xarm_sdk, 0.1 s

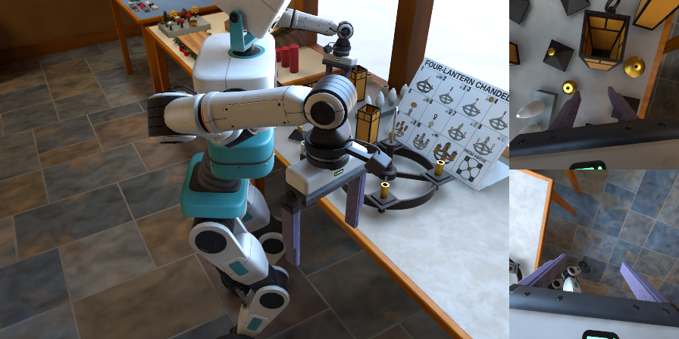R 234 -619 1145, 0 0 -100, -77 -64 0, 128. L 370 496 843, -13 -16 -98, -78 62 0, 64. Base. Camera 171 -1184 1701, -7 81 -59, 100 5 -5
right.set_servo_cartesian([233.8, -619.1, 1144.7, -180.0, 0.0, -50.0])
right.set_gripper_position(850)
left.set_servo_cartesian([370.4, 495.6, 843.1, -179.9, -11.8, -128.6])
left.set_gripper_position(423)
base.move(0.0, 0.0, 0.0)

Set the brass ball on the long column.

left.set_servo_cartesian([374.0, 491.9, 845.5, -180.1, -11.9, -130.5])
base.move(-0.2, 0.0, 0.0)
